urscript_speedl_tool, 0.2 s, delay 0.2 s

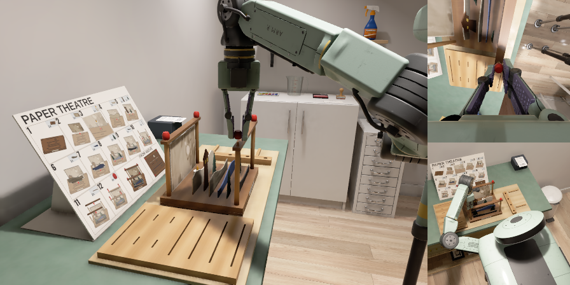R 53 193 680, 0 100 0, 100 0 -9, 16. Base. Camera 1229, 0 31 95, 100 0 0

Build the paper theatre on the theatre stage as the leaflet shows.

speedl(in_tool([0.004, -0.001, 0.025, 0.00, 0.00, 0.05]), a=5)
rq_move(234)
set_base([0.000, 0.000, 0.00])
